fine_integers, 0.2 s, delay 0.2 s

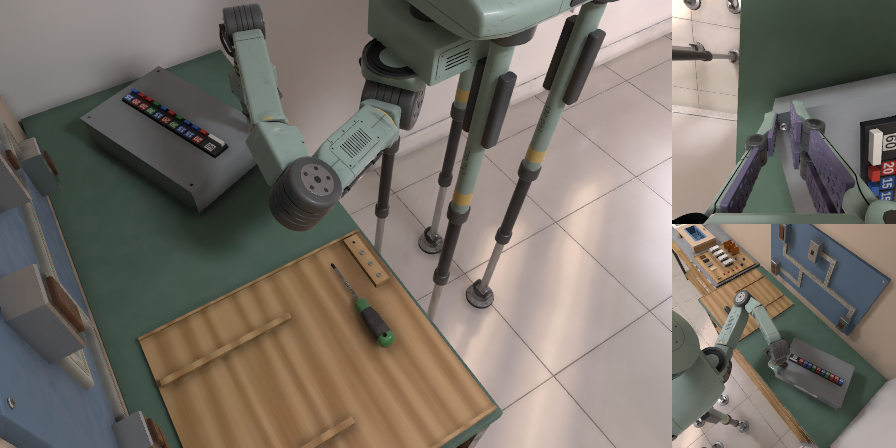R 454 -168 95, 0 0 -100, 99 12 0, 13. Base. Camera 792 679 923, -32 -51 -80, -84 54 -1
45407,-16765,9463,20823,23516,-47,1338,0,0,0

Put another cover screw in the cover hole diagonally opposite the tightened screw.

46000,-16133,10386,20250,24008,-34,1742,-3,-2,0
